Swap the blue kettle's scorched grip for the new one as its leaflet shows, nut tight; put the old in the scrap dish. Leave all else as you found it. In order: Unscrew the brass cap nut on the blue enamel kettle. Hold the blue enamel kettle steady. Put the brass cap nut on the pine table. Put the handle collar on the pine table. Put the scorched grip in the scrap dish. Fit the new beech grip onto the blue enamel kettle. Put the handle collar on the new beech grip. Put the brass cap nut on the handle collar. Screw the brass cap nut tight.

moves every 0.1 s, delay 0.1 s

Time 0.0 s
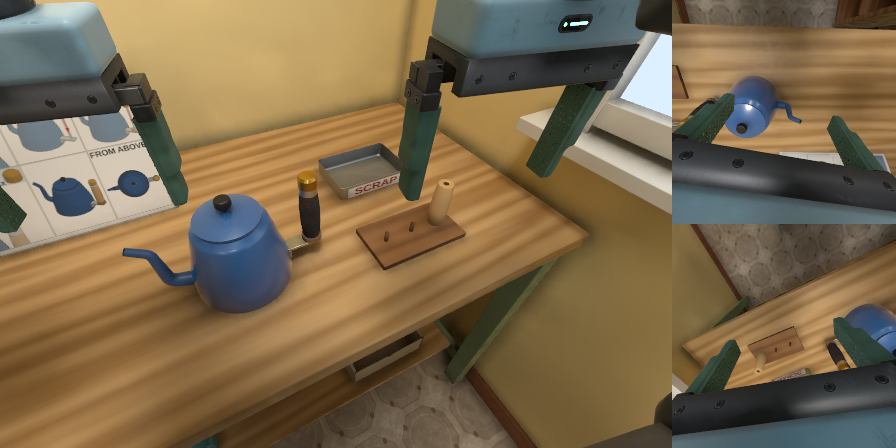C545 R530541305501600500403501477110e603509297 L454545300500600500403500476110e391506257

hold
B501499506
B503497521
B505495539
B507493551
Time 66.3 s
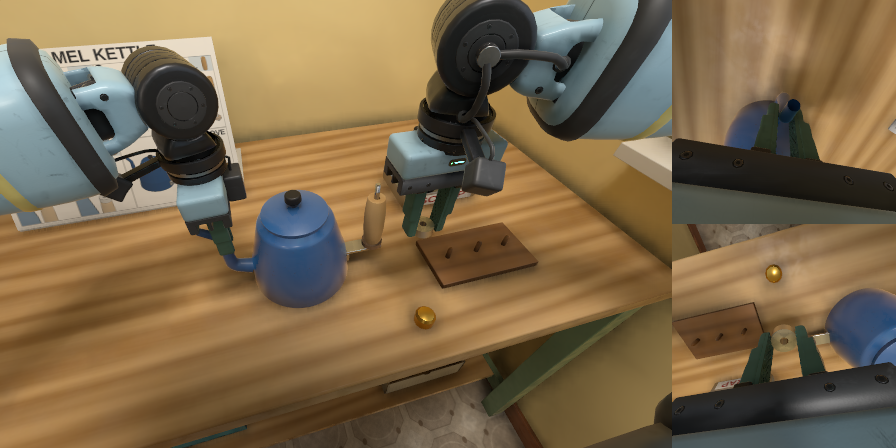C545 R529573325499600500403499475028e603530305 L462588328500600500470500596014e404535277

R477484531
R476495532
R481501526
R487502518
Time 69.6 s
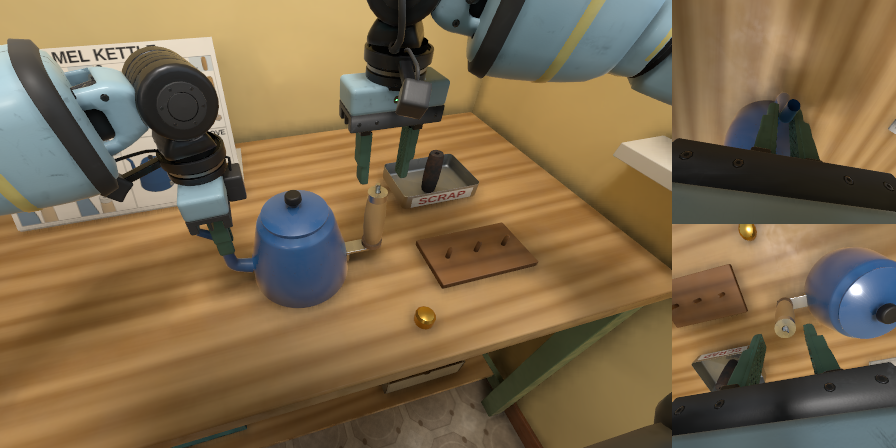C545 R518565340500600500403500476046e587525311 L462588328500600500470500596014e404535277

R517510471
R521516463
R523518458
R524521457
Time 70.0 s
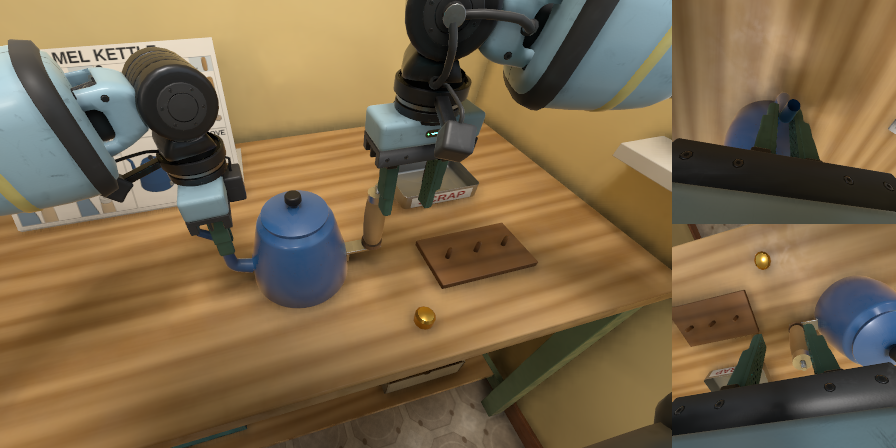C545 R525570326500600500403500476046e596527307 L462588328500600500470500596014e404535277

R521529462e527511488
R518538470
R511544481
R505546490
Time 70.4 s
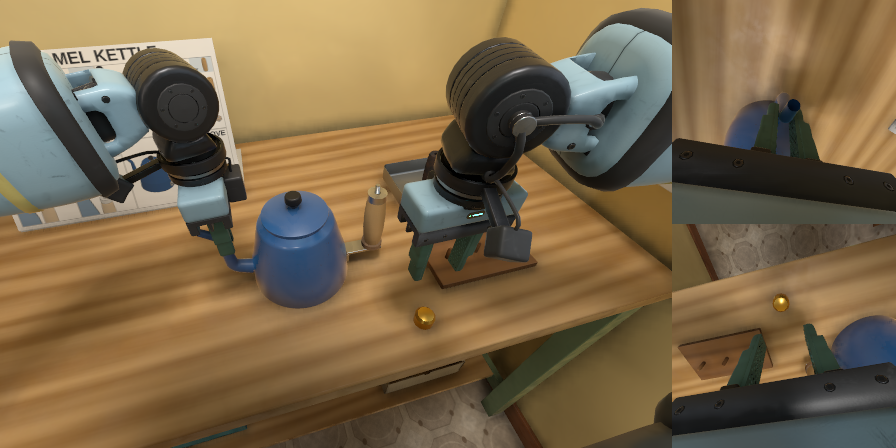C545 R533584312500600501403500476046e608532302 L462589328500600500470500596014e404536277

R501538496
R500526499
R500513500
hold
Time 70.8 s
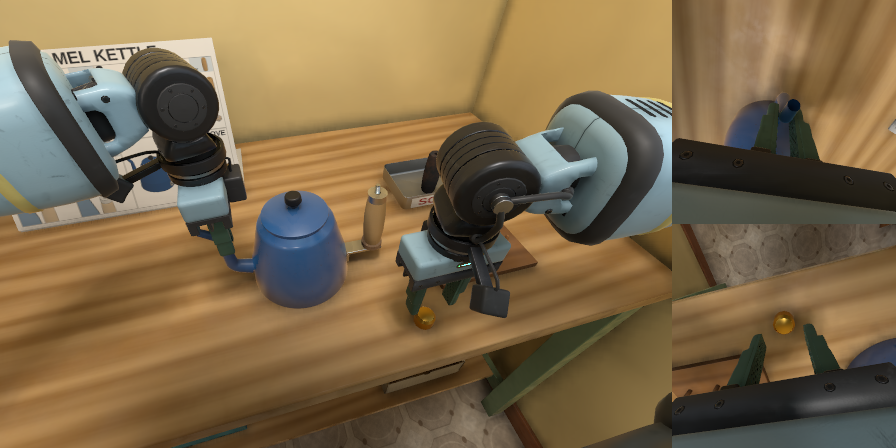C545 R534599310500600500403500476046e610540302 L462588328500600500470500596014e404535277

R500500500
hold
R500501500
R500506500e501500500
R500513500e501502500
R501517499
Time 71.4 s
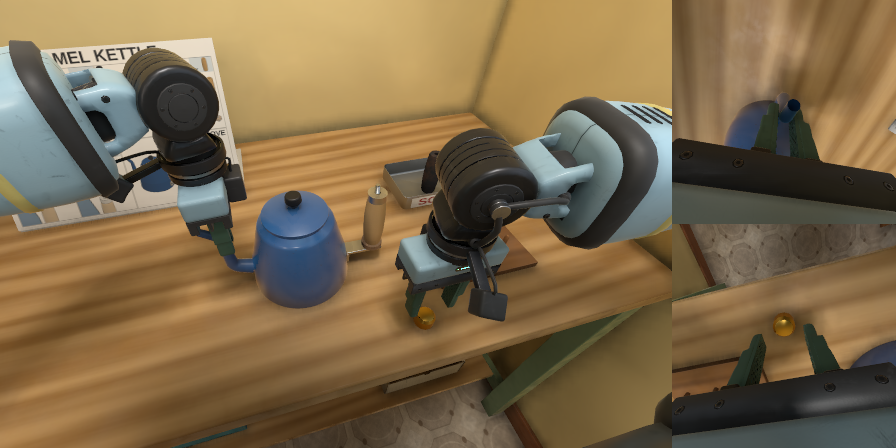C545 R534600310500600500403500476046e610541302 L462588328500600500470500596014e404535277

R500518499
R500515499
R500510500
R500505500
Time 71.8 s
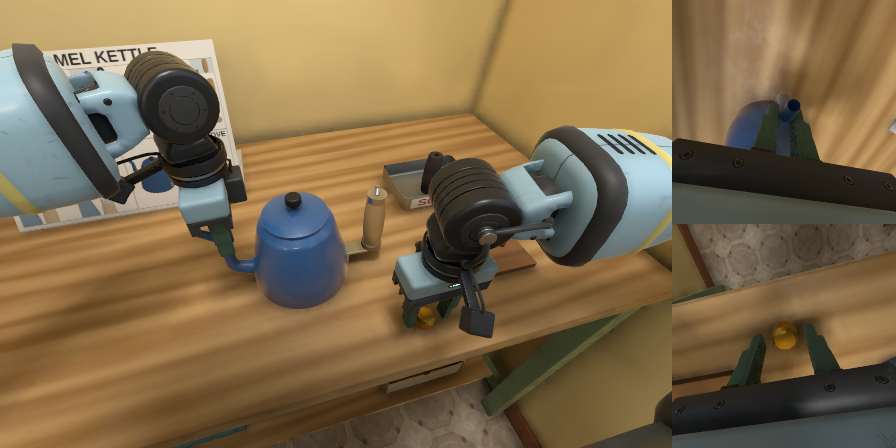C545 R534608310500600500403500476046e610545303 L462589328500600500470500596014e404536277

hold
hold
R500500500500500500460
R500500500500500500460
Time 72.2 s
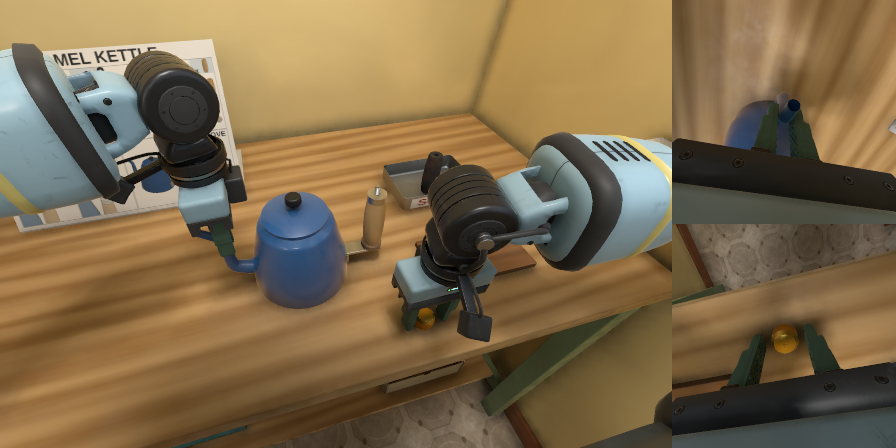C545 R534609310500600500403500476045e610545303 L462589328500600500470500596014e404536277

R500500500500500500462
hold
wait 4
R500490501
R500479501
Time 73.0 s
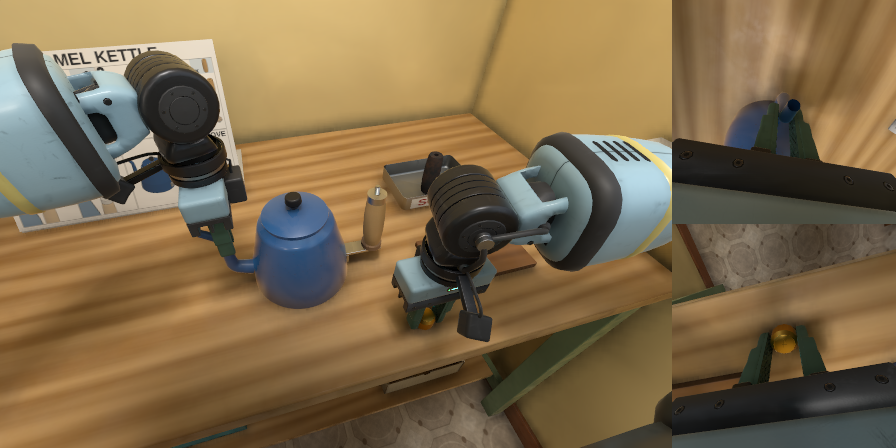C545 R534609310500600500403500476029e610545303 L462589328500600500470500596014e404536277

R499467501500496500500
R499459502500492500500
R499453502500490500500e499476499 Le500499500
R498451503500489500500e496475499
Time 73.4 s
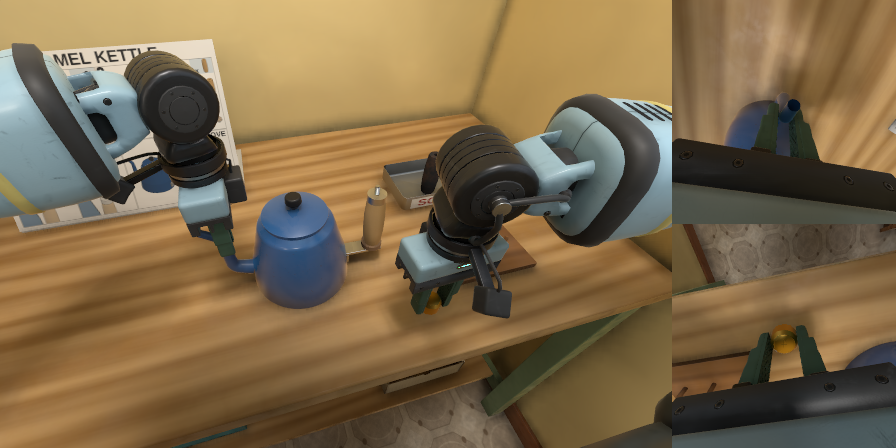C545 R534596310500600500405500470029e610540302 L462589328500600500470500596014e404536277

R496451506500489500500e494477500
R494454510499489500500
R489461520500488500500
R483470530500488500500
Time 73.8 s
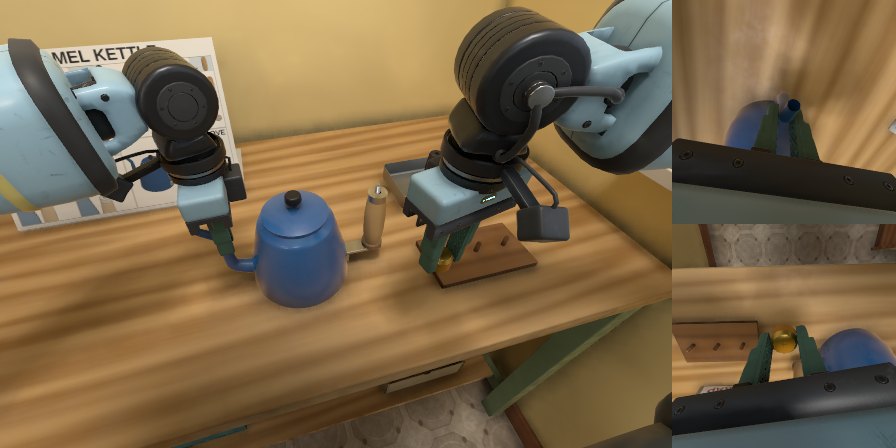C545 R532574313500600500411500455029e608529302 L462588328500600500470500596014e404535277

R479483537500489499500
R477494541501489500500e469495513
R477501540501489500500
R479503537501489500500
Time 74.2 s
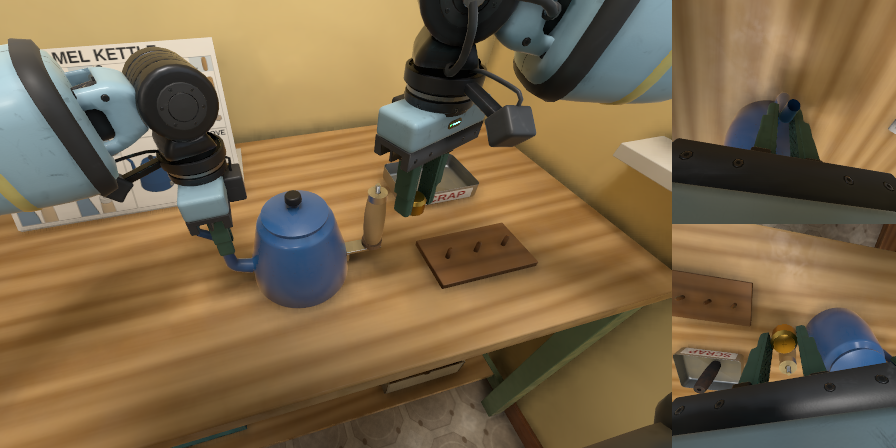C545 R524566327500600499420499440029e596526307 L462588328500600500470500596014e404535277

R484503529501488500500
R489502520502489500500
R495501510502494501500
hold
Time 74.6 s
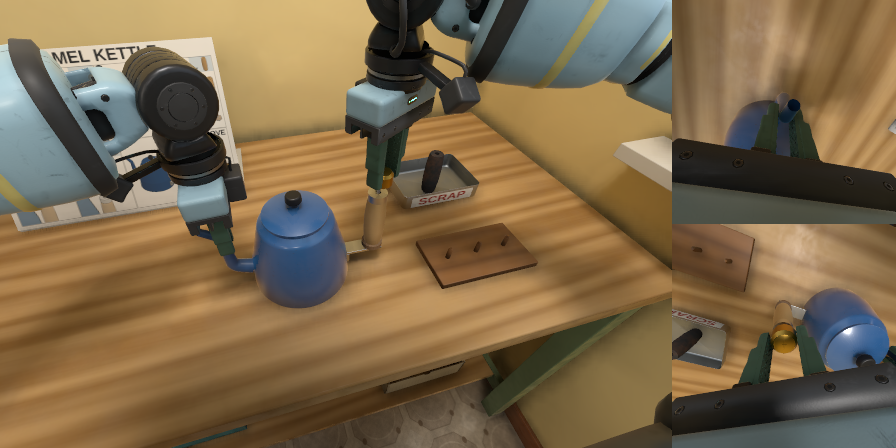C545 R517567340501600500432500427029e586527311 L462588328500600500470500596014e404535277

R500500501500500500500
hold
hold
R501502499
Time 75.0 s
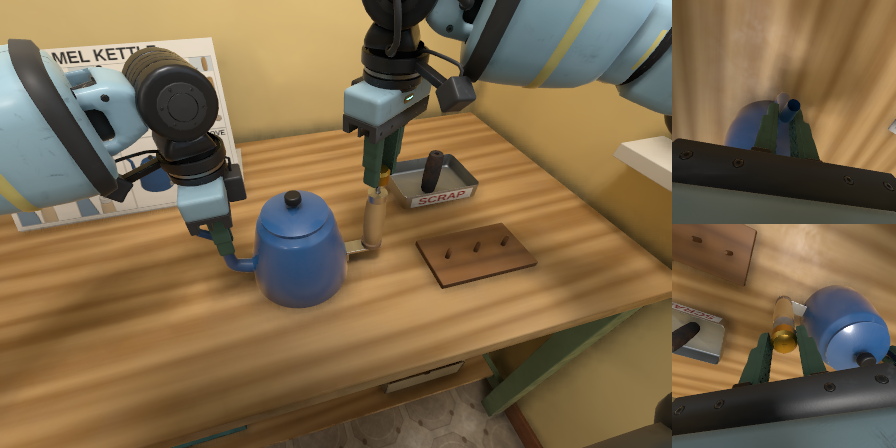C545 R517567341500600500433500426029e586527311 L462588328500600500470500596014e404535277

R501504499
R500505500
R500505500
R500505500
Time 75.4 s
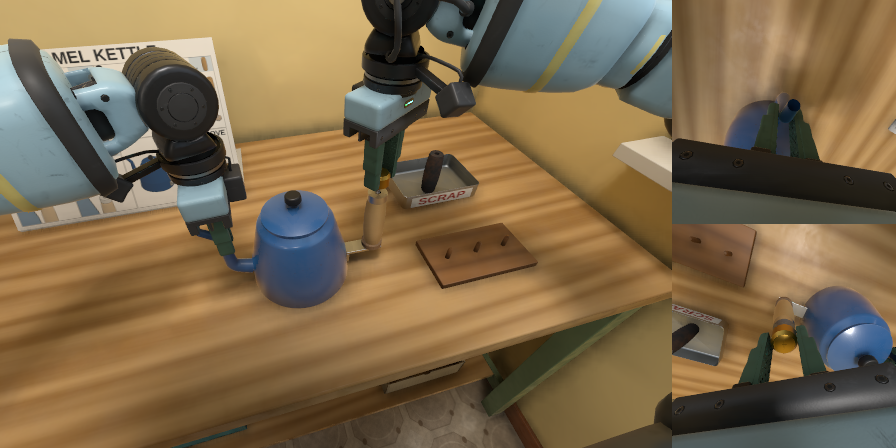C545 R517568341500600500433500426029e586528311 L462588328500600500470500596014e404535277

R500504500
hold
hold
hold
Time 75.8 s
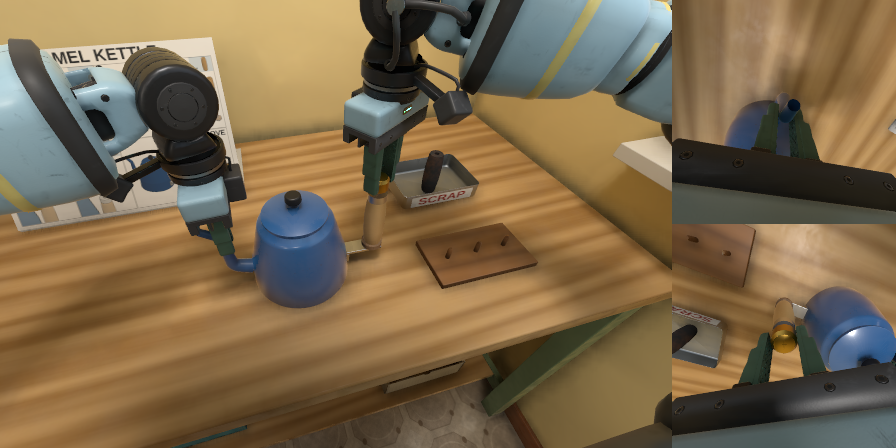C545 R517570341500600500433500426029e586529311 L462588328500600500470500596014e404535277

R500502500
R500503500
R500504500
R500503500500503500500
R500503500500522500500
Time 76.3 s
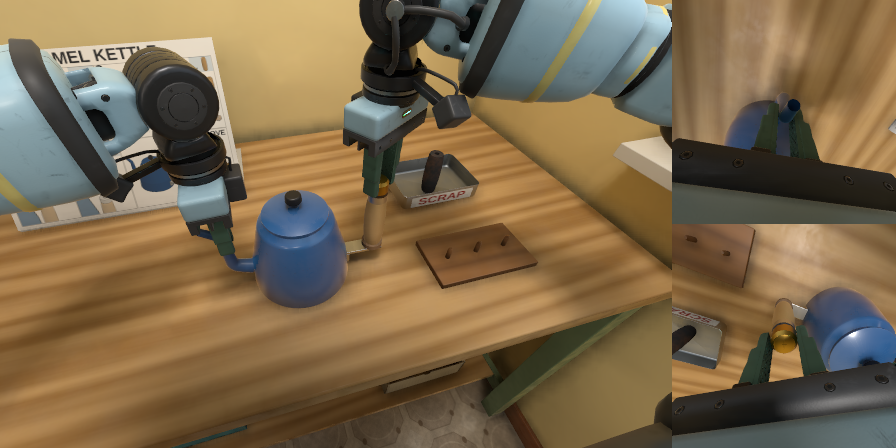C545 R517571341500600500433500426029e586529312 L462588328500600500470500596014e404535277

R500503500500542500500e501497499
R500503500500552500500
R500503500500554500500e502494498
R500503500500554500500
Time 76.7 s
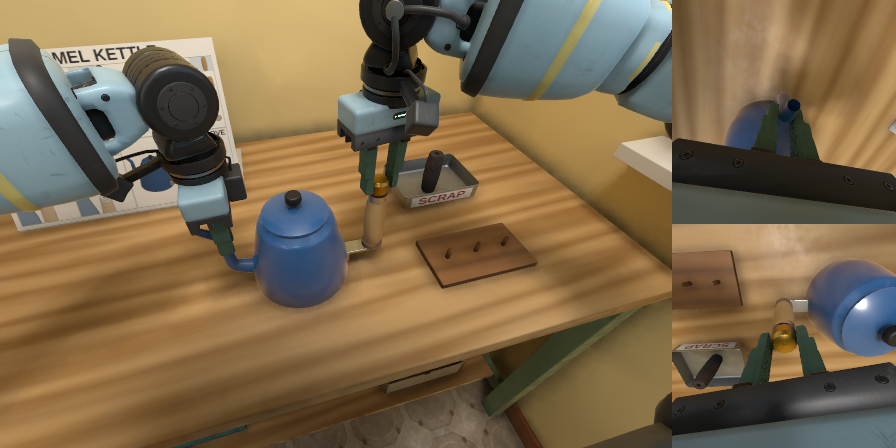C545 R517571341500600500405500468029e586528311 L462588328500600500470500596014e404535277

R501503500499555500500
R501503500499555500500
R501503500500554500500e501493498
R501503500500554500500
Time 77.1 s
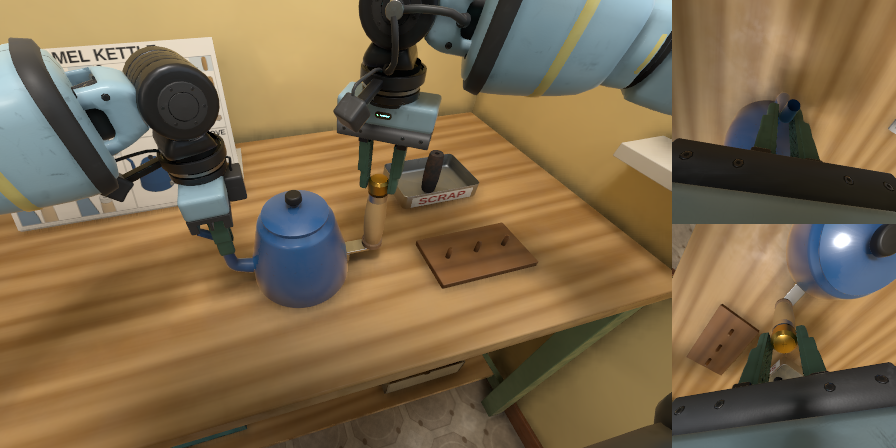C545 R517571341500600500411500546029e587526311 L462588328500600500470500596014e404535277

R501503500499555500500
R501503500499555500500
R502503500499554500500e502495498
R502503500499554500500
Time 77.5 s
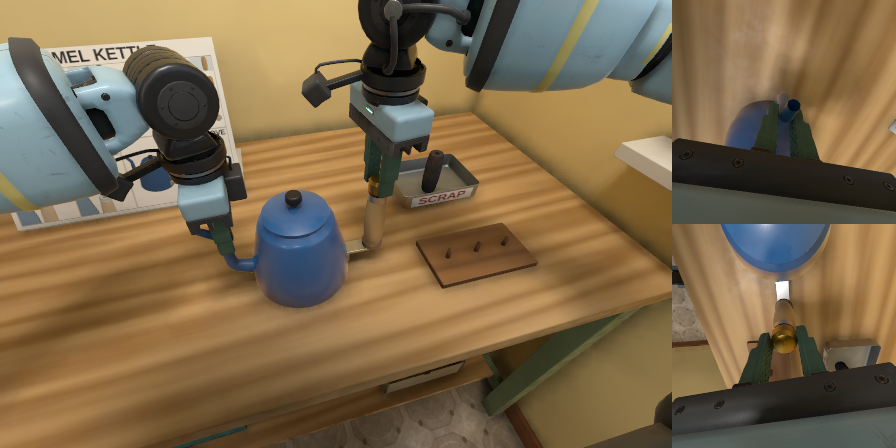C545 R517571341500600500471500596029e586523310 L462588328500600500470500596014e404535277

R502503500499554500500
R502503499499555500500e500493498
R502503499499555500500
R502503499499554500500
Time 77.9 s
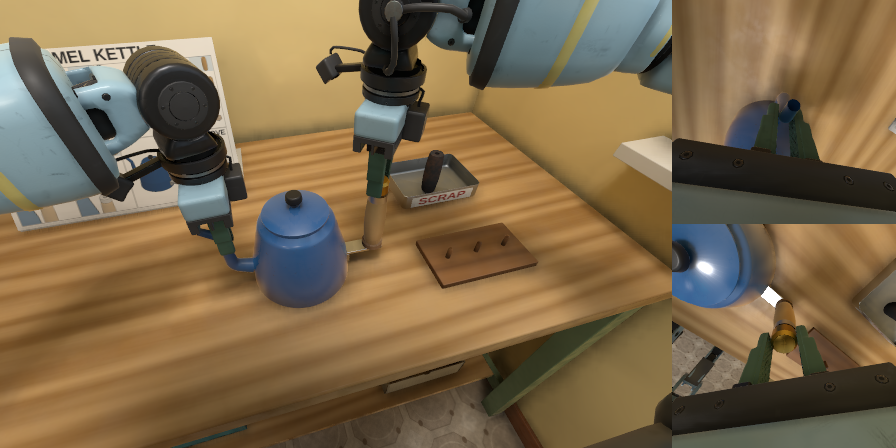C545 R517571341500600501549500587029e587520309 L462588328500600500471500596014e404535277

R501503499499554500500
R501503499499555500500e499493498
R501503499499555500500
R501503499499554500500
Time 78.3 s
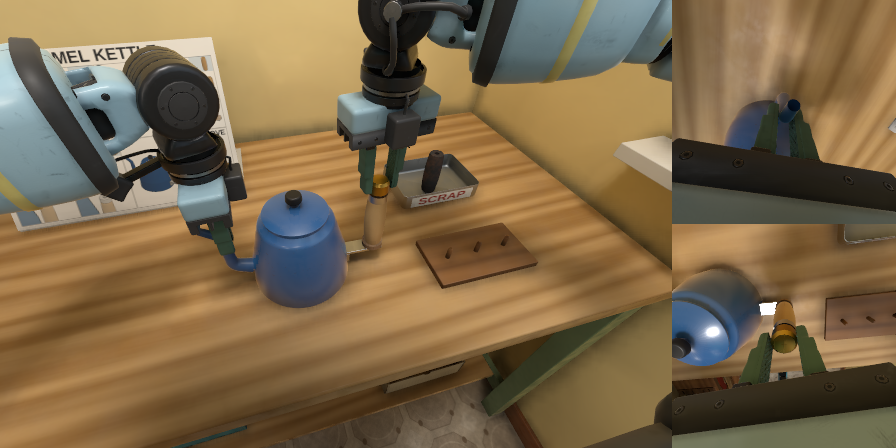C545 R517571341500600501597500526029e586517308 L462588328500600500471500596014e404535277

R501503499499554501500
R501503499499555501500e499492497
R501503499499555501500
R501503499499554500500
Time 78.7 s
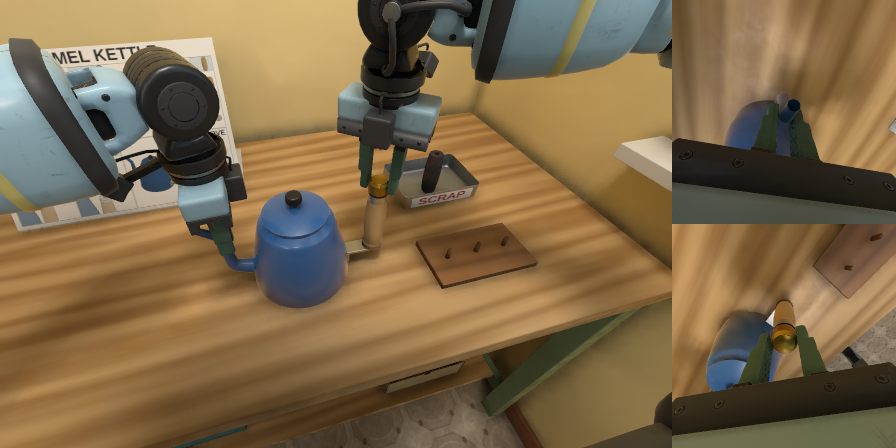C545 R517571341500600500586500449029e585514307 L462588328500600500471500596014e404535277

R501503499500554500500
R501503499500555500500e498490496
R501504500500551500511
R501503500500532500500
